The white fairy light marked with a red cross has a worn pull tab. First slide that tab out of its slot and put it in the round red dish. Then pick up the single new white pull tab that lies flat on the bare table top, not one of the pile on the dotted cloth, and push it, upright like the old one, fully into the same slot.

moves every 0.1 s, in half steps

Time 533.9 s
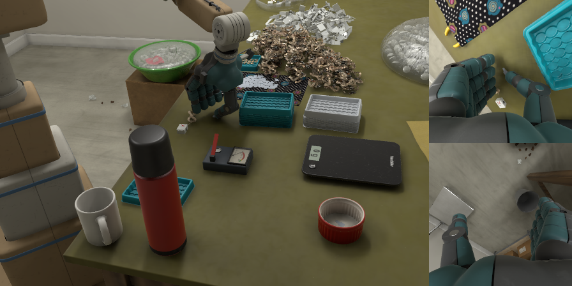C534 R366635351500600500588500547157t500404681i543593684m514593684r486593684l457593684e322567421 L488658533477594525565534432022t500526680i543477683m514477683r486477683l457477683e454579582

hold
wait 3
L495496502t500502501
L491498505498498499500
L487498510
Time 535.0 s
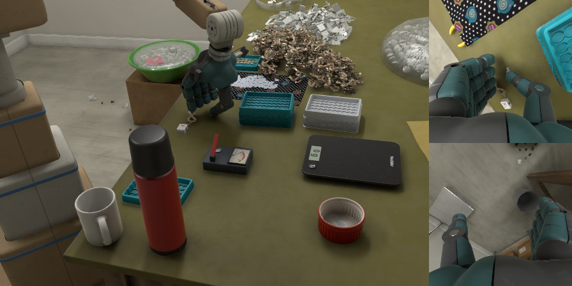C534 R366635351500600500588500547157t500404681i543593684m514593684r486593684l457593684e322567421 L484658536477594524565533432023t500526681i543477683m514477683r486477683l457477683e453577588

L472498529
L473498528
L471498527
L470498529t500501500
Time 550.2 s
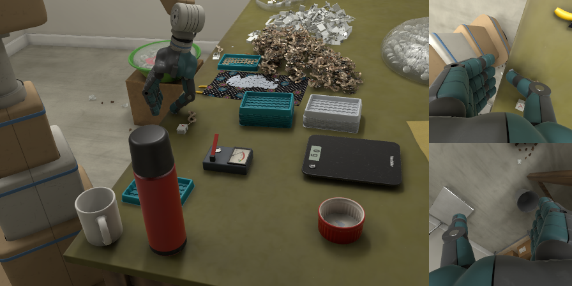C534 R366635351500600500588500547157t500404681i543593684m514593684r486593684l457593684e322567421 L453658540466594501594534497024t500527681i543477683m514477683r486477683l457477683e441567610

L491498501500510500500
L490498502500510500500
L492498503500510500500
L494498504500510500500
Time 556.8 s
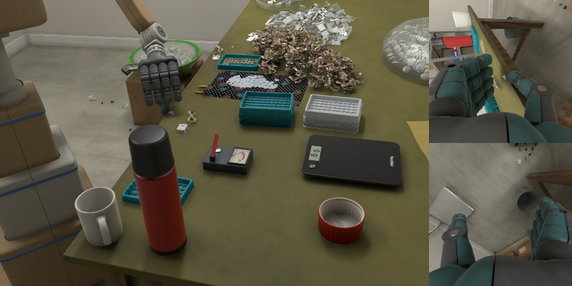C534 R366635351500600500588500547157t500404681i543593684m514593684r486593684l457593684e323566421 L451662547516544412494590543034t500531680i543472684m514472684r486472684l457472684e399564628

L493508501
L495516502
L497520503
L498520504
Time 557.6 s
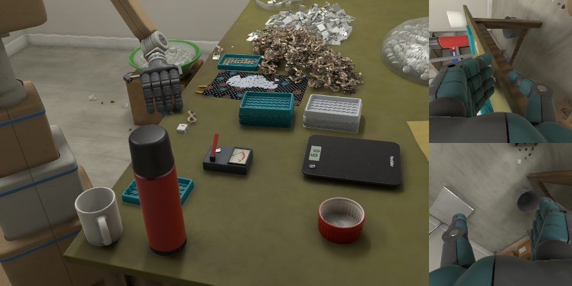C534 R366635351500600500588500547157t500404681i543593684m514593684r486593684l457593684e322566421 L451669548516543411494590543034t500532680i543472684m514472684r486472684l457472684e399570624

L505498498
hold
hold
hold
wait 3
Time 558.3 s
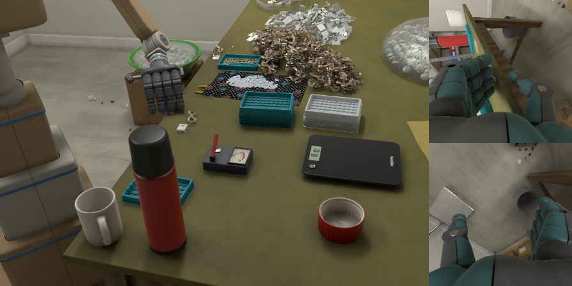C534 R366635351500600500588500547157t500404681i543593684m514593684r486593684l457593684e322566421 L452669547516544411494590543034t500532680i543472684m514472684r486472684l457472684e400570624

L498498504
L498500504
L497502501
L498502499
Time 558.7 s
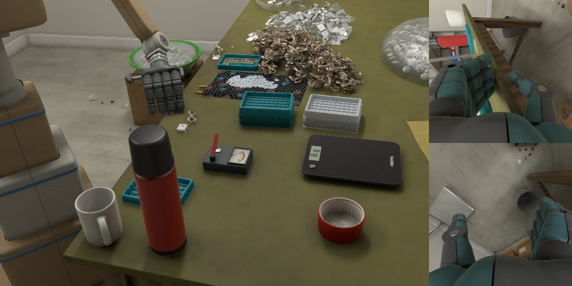C534 R366635351500600500588500547157t500404681i543593684m514593684r486593684l457593684e322566421 L452669548516544411494590543034t500532680i543472684m514472684r486472684l457472684e400570623

hold
L497500501
L497502501
L497502501
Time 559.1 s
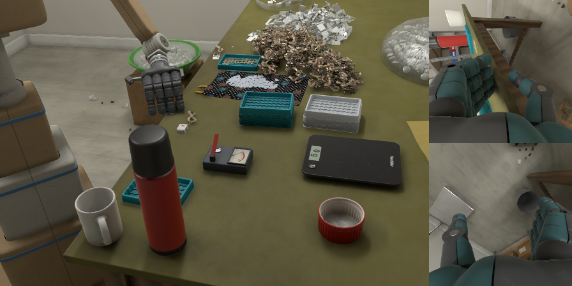C534 R366635351500600500588500547157t500404681i543593684m514593684r486593684l457593684e322566421 L452670548516543411494590543034t500532680i543471684m514471684r486471684l457471684e400571623

L499502502
L499504502
L497496501500500500500r500501500l500501500
hold
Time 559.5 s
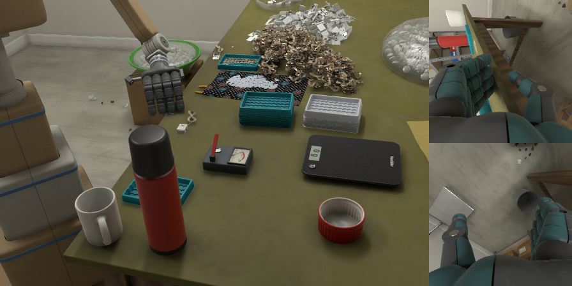C534 R366635351500600500588500547157t500404681i543593684m514593684r486593684l457593684e323566421 L452670548516543411495590543035t500532680i543471684m514471684r486471684l457471684e400571623

Lr500502500
hold
L499498502
hold
hold
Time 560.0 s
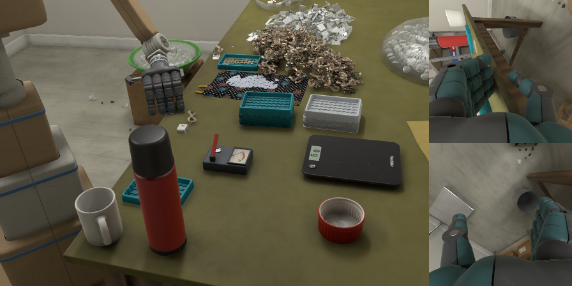C534 R366635351500600500588500547157t500404681i543593684m514593684r486593684l457593684e323566421 L452670548516543411495590543035t500532680i543471684m514471684r486471684l457471684e400571623

L497496501
L499494502
L500494500r500502500
L502494496
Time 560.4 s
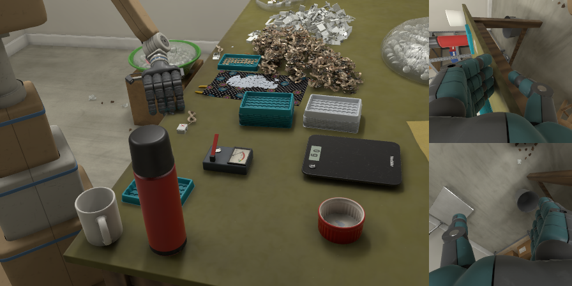C534 R366635351500600500588500547157t500404681i543593684m514593684r486593684l457593684e322566421 L452670548516543411494590543034t500532680i543472684m514472684r486472684l457472684e400571623

Lr500501500
L498496499500500500500
Lr500500499
Lr500500499
Lr500499500
Lr500499500
Lr500499500
L498498499r500499500
Lr500499500
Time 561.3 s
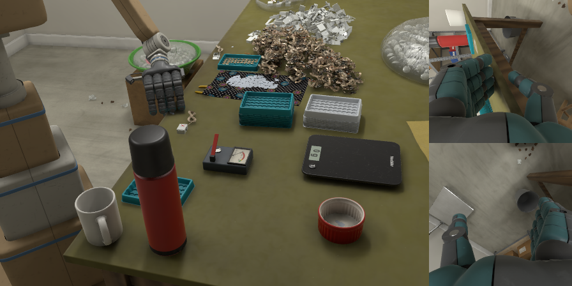C534 R366635351500600500588500547157t500404681i543593684m514593684r486593684l457593684e322566421 L453669547516543411494590543034t500532680i543472683m514472683r486472683l457472683e400571623

L498500499r500499500
L498500499r500500501
L498500499r500500501
L497500501r500501500
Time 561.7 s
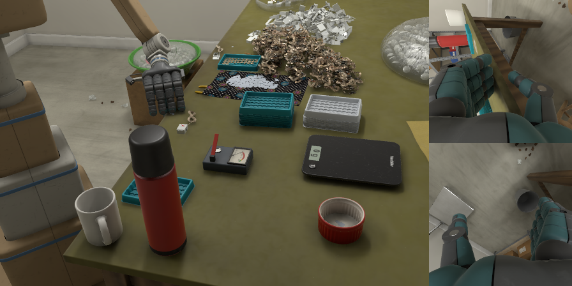C534 R366635351500600500588500547157t500404681i543593684m514593684r486593684l457593684e322566421 L453670547516543411494590543034t500532680i543471684m514471684r486471684l457471684e401571623

L497502501r500501500
hold
L499502502
L499496502
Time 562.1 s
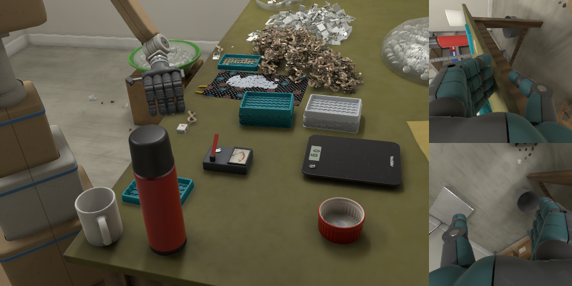C534 R366635351500600500588500547157t500404681i543593684m514593684r486593684l457593684e322566421 L453670547516543411495590543035t500532680i543471684m514471684r486471684l457471684e401572622

hold
hold
hold
L497498501
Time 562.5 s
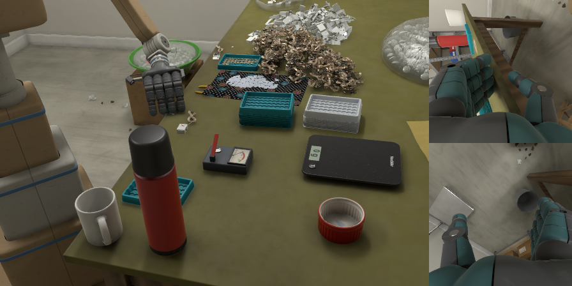C534 R366635351500600500588500547157t500404681i543593684m514593684r486593684l457593684e323566421 L453670547516543411494590543035t500532680i543471684m514471684r486471684l457471684e401571623

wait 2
L497500501r500502499
L495500502
L493500501
L492500503
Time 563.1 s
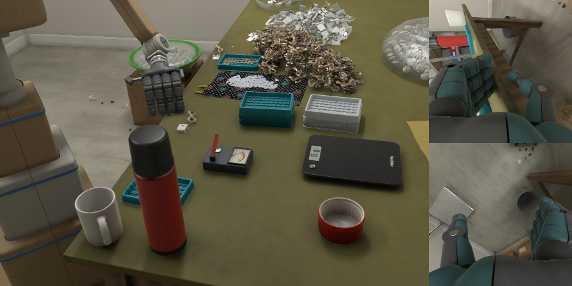C534 R366635351500600500588500547157t500404681i543593684m514593684r486593684l457593684e322566421 L452670547516543411495590543035t500532680i543471684m514471684r486471684l457471684e400571623

L492500503r500503499
L492500503
L492500503l500502500
L491500505
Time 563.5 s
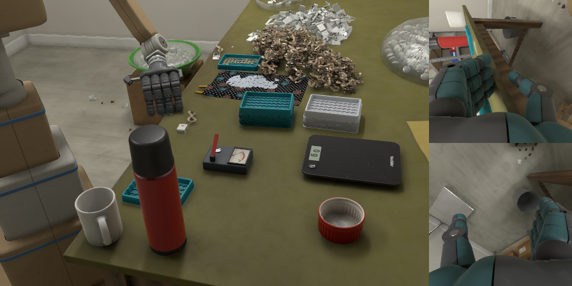C534 R366635351500600500588500547157t500404681i543593684m514593684r486593684l457593684e322566421 L451670547516543411495590543035t500532680i543471684m514471684r486471684l457471684e399571623

L492500503
L494500504r500504499
L495500502
hold
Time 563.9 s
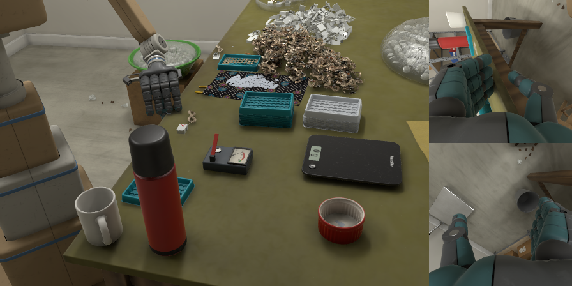C534 R366635351500600500588500547157t500404681i543593684m514593684r486593684l457593684e322566421 L450670548516543411495590543035t500532680i543471684m514471684r486471684l457471684e399571623

Ll500503500
Ll500503499
Lr500505499
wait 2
L497500503
L495500502l500504499
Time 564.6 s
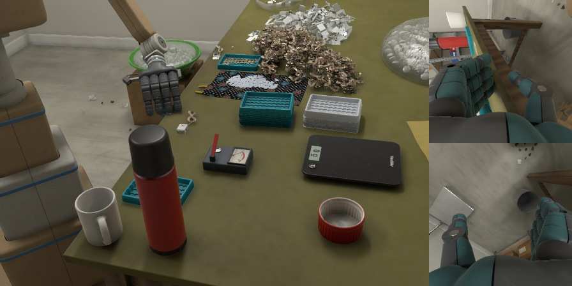C534 R366635351500600500588500547157t500404681i543593684m514593684r486593684l457593684e323566421 L450670548516543411495590543035t500532680i543471684m514471684r486471684l457471684e399571623

L493500501
L492500503
Lr500506499
L495500502
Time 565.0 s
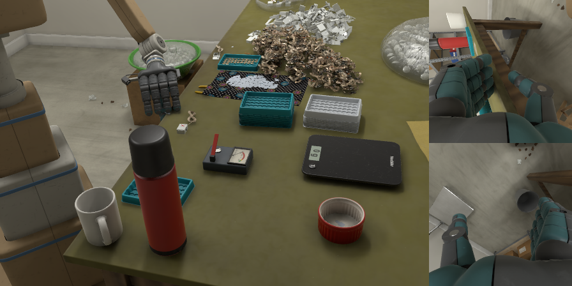C534 R366635351500600500588500547157t500404681i543593684m514593684r486593684l457593684e323566421 L449670548516543411495590543035t500532680i543471684m514471684r486471684l457471684e398571623

Ll500504499
hold
Ll500504499
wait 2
Lt500495500i500505500m500505500r500502500l500501500
Lr500501500
Lt500495500i500505500m500505500
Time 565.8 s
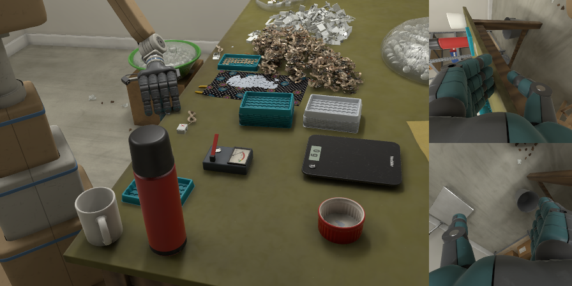C534 R366635351500600500588500547157t500404681i543593684m514593684r486593684l457593684e323566421 L449670548516543411495590543032t500529680i543472684m514472684r486472684l457472684e398571623

Lt500495500i500506500m500506500r500500499l500500499
Lt500495500
Lt500495500
Lt500495500
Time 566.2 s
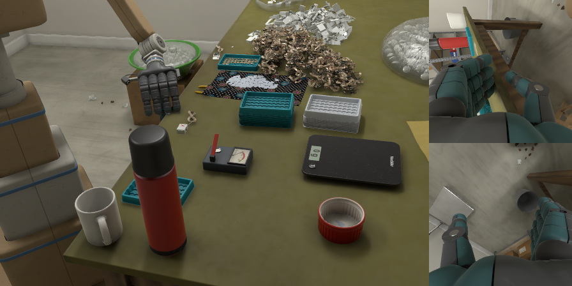C534 R366635351500600500588500547157t500404681i543593684m514593684r486593684l457593684e323566421 L449670548516543411495590543026t500524680i543472684m514472684r486472684l457472684e398571623

Lt500495500
Lt500495500
Lt500495500i500502499m500502499
Lt500495500
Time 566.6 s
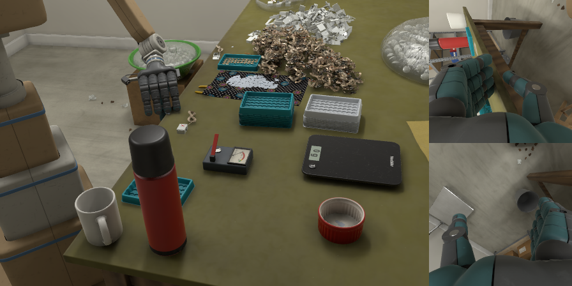C534 R366635351500600500588500547157t500404681i543593684m514593684r486593684l457593684e323566421 L449670548516543411495590543021t500518680i543471684m514471684r486471684l457471684e398571623

Lt500495500i500501500m500501500
Lt500495500i500501500m500501500
Lt500495500i500501500m500501500
Lt500495500
Lt500495497i500503499m500503499r500503499l500503499
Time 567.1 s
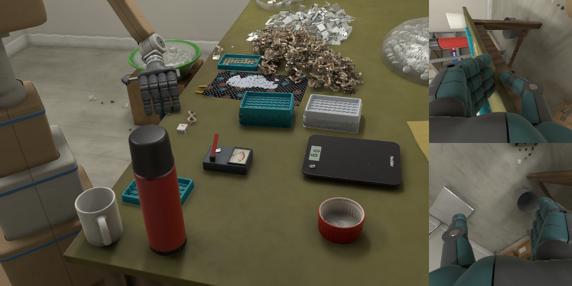C534 R366635351500600500588500547157t500404681i543593684m514593684r486593684l457593684e323566421 L449670548516543411494590543017t500514680i543471684m514471684r486471684l457471684e398571623

Lt500488493i500507498m500507498r500507498l500507498
Lt500481489i500511497m500511497r500511497l500511497
Lt500481489i500511497m500511497r500511497l500511497
Lt500486492i500510497m500510497r500510497l500510497
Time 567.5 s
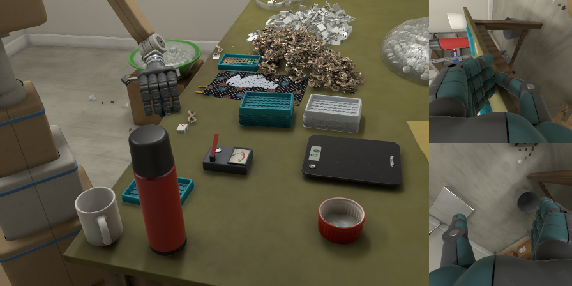C534 R366635351500600500588500547157t500404681i543593684m514593684r486593684l457593684e322566421 L449670548516543411495590542000t500501674i543475683m514475683r486475683l457475683e398571623

Lt500492497i500509498m500509498r500509498l500509498
Li500509498m500509498r500509498l500509498
hold
Lt500499501
Lt500503503i500506499m500506499r500506499l500506499
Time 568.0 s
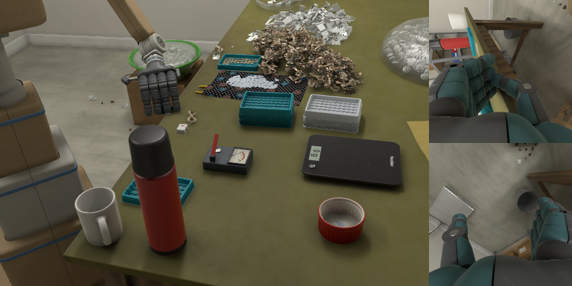C534 R366635351500600500588500547157t500404681i543593684m514593684r486593684l457593684e322566421 L449669547516542411495591542000t500492670i543478682m514478682r486478682l457478682e398571623

Lt500507505i500504500m500504500r500504500l500504500
Lt500511506i500502500m500502500r500502500l500502500
Lt500515507i500499500m500499500r500499500l500499500
Lt500504503i500504499m500504499r500504499l500504499
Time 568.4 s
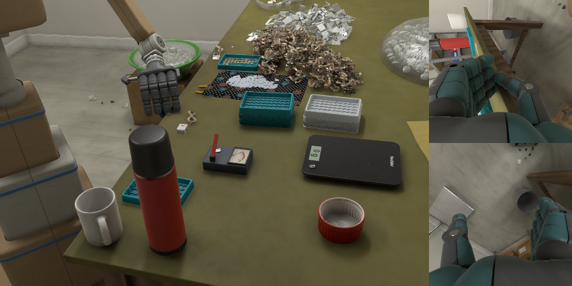C534 R366635351500600500588500547157t500404681i543593684m514593684r486593684l457593684e323566421 L449670548516542411495590542002t500502676i543475684m514475684r486474684l457475684e398571623

Lt500492495i500509497m500509497r500509497l500509497
Lt500484490i500513496m500513496r500513496l500513496
Lt500486491
Lt500491495i500511497m500511497r500511497l500511497
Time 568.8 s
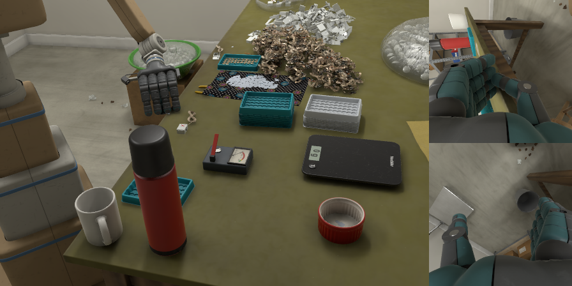C534 R366635351500600500588500547157t500404681i543593684m514593684r486593684l457593684e323566421 L449669547516542411496591542000t500492670i543479683m514479683r486478683l457479683e398571623

Lt500497499i500509498m500509498r500509498l500509498
Lt500502502i500506498m500506498r500507498l500506498
Lt500501501i500507498m500507498l500507498
Lt500495497i500510497m500510497r500510497l500510497
hold
Lt500497498i500509497m500509497r500509497l500509497
Lt500500501i500507498m500507498r500507498l500507498
Lt500503503i500506499m500506499r500506499l500506499
Lt500506504i500504499m500504499r500504499l500504499
Lt500508505i500503499m500503499r500503499l500503499
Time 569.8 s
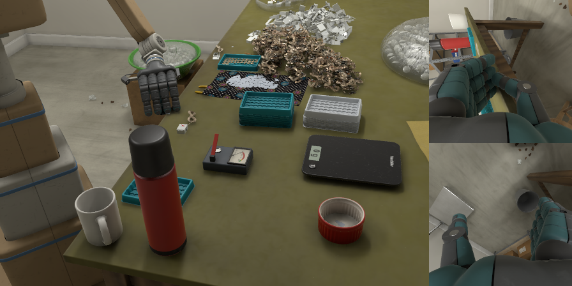C534 R366635351500600500588500547157t500404681i543593684m514593684r486593684l457593684e323566421 L449669547516542411496591542000t500494673i543478684m514478684r486478684l457478684e398571623

Lt500508505i500503499m500503499l500503499
hold
L498506506t500504502
hold
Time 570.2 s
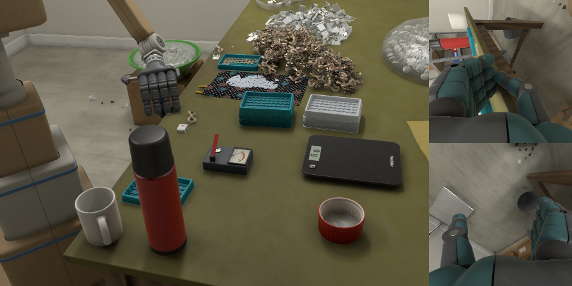C534 R366635351500600500588500547157t500404681i543593684m514593684r486593684l457593684e323566421 L449669548516542411495591542000t500501677i543477684m514477684r486477684l457477684e398571623

hold
hold
L499498502500500500500
hold
Lt500499500i500504499m500504499l500504499
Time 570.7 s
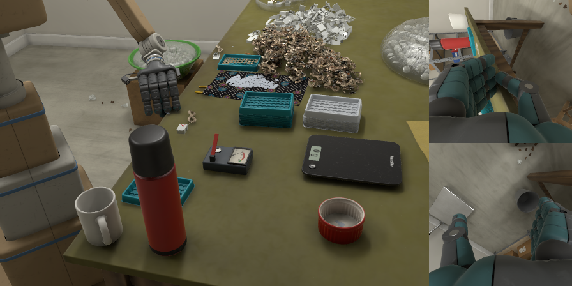C534 R366635351500600500588500547157t500404681i543593684m514593684r486593684l457593684e323566421 L449669548516542411496591542000t500502677i543478683m514478683r486478683l457478683e398571623

L497500501
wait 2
L497500501i500503499m500503499
L497498501
Lr500504499l500503499
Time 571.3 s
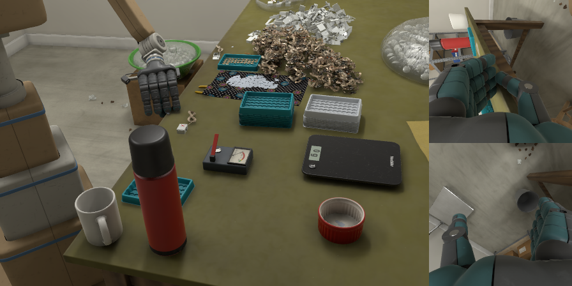C534 R366635351500600500588500547157t500404681i543593684m514593684r486593684l457593684e323566421 L449669547516542411496591542000t500501677i543479683m514479683r486479683l457479683e398570623

L497498501i500503499m500503499
L497496501
hold
L498496499r500502500l500502500
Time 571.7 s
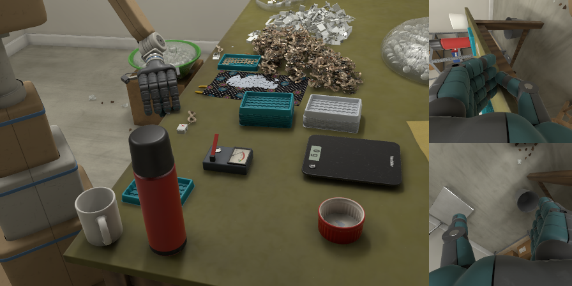C534 R366635351500600500588500547157t500404681i543593684m514593684r486593684l457593684e323566421 L449668547516542411495591542000t500501678i543480683m514480683r486480683l457480683e398570624

hold
L498494499t500499499i500502500m500502500l500502500
hold
L498494499t500498499
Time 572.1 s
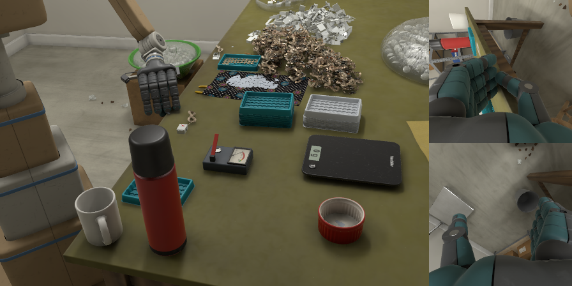C534 R366635351500600500588500547157t500404681i543593684m514593684r486593684l457593684e322566421 L449668547516542411495591542000t500501677i543481683m514481683r486481683l457481683e398569624

hold
hold
Li500502500m500502500
Ll500502500
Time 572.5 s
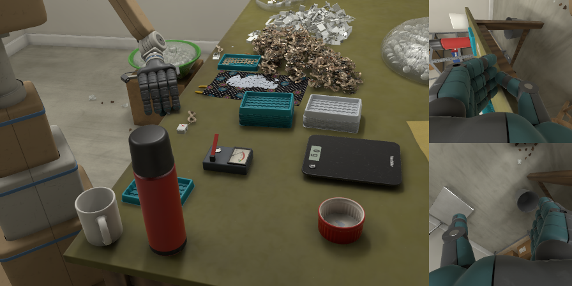C534 R366635351500600500588500547157t500404681i543593684m514593684r486593684l457593684e322566421 L449667547516542411495591542000t500501677i543481683m514481683r486481683l457481683e398569624

hold
L497498501
hold
hold
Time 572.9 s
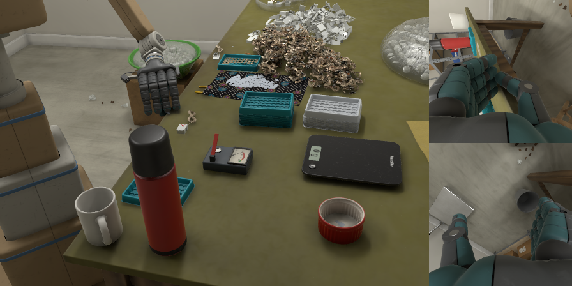C534 R366635351500600500588500547157t500404681i543593684m514593684r486593684l457593684e322566421 L449668547516542411495591542000t500501677i543482683m514482683r486482683l457482683e398569624

Lt500500501i500501500m500501500l500501500
L498496499t500501501
L498494499
L498494499t500504501r500501500
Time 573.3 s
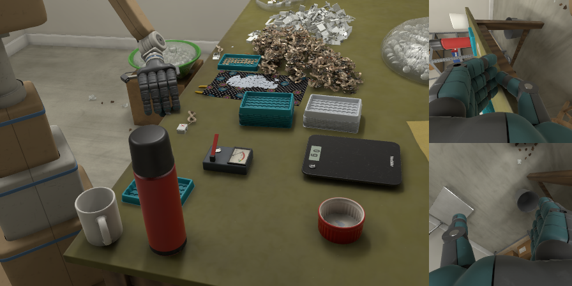C534 R366635351500600500588500547157t500404681i543593684m514593684r486593684l457593684e322566421 L449667547516542411495591542000t500502678i543482683m514482683r486482683l457482683e398569624

L498494499t500503500
L498494499i500501499m500501499r500501499l500501499
L498492499t500500499i500501499m500501499r500501499l500501499
Lt500499499i500501500m500501500l500501500
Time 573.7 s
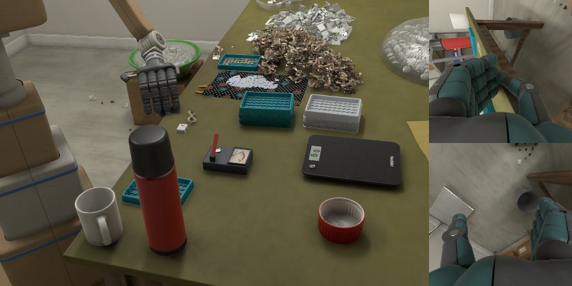C534 R366635351500600500588500547157t500404681i543593684m514593684r486593684l457593684e322566421 L449666547516542411495591542000t500504678i543483683m514483683r486483683l457483683e398569625

Lt500498499i500501500m500501500r500501500l500501500
Lt500498499
Lt500507503i500502501m500502501r500502501l500502501
Li500503501m500503501r500503501l500503501
Li500503501m500503501r500503501l500503501
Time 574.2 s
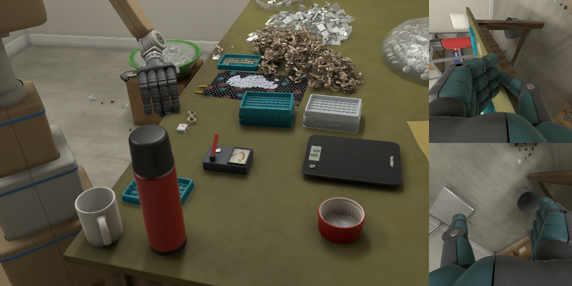C534 R366635351500600500588500547157t500404681i543593684m514593684r486593684l457593684e322566421 L449666547516542411495591542000t500508680i543485683m514485683r486485683l457485683e398568625

L498498499i500505500m500505500r500505500l500505500
L500500500i500505500m500505500r500505500l500505500
L499502502t500501500i500505500m500505500r500501500l500505500
L497498501t500493497i500502499m500502499r500503499l500502499
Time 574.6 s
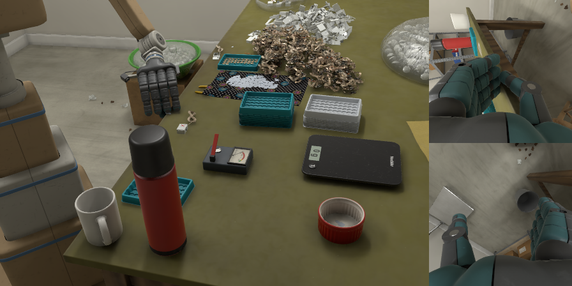C534 R366635351500600500588500547157t500404681i543593684m514593684r486593684l457593684e322566421 L449666546516542411495591542000t500510680i543489684m514489684r486489684l457489684e398569625

Lt500484492i500506497m500506497r500506497l500506497
Lt500476487i500510495m500510495r500510495l500510495
hold
Lt500481489i500510496m500510496r500510496l500510496
L498500504t500483489m500509496r500509496
L497498501500500500500
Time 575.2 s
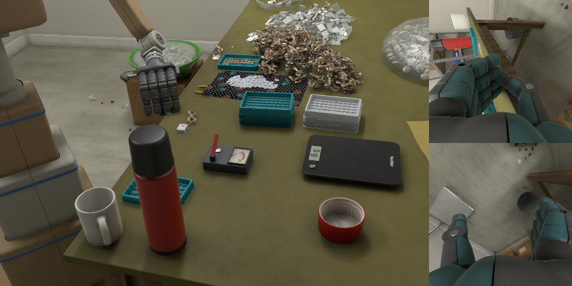C534 R366635351500600500588500547157t500404681i543593684m514593684r486593684l457593684e323566421 L449666546516542411496591542000t500503677i543490683m514490683r486490683l457490683e398569625

hold
hold
Lt500482490m500510496r500510496
L497496501
